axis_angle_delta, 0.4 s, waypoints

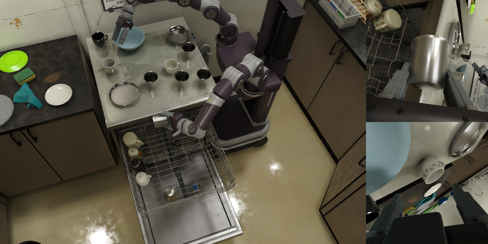R 686 -238 979, 58 50 -64, -24 86 45, 91. L 574 263 879, 46 -74 -49, 8 -51 86, 59. Base. Camera 759 1106 2241, -16 -50 -85, -95 32 0

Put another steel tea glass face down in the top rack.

right position: 3.4 -11.4 -2.3; rotation: -0.77 -0.35 -0.54 25.7
left position: -4.7 -0.7 -7.1; rotation: 0.12 0.93 0.36 26.1; gripper: 4.9
base: 0.0 0.0 0.0
